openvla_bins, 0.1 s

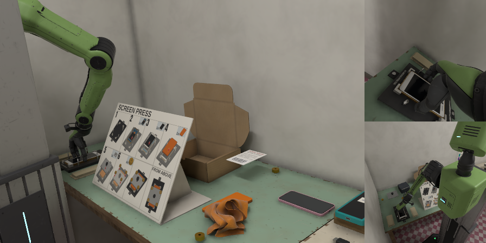R -420 143 1552, 12 95 28, -63 -15 76, 71, tips 15 4 124, 24 90 125, 6 90 125, -10 41 63. Base. Camera 528, -10 -96 -26

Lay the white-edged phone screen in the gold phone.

127 125 131 128 128 128 188 128 128 128 128 128 128 128 128 128 128 128 128 128 128 128
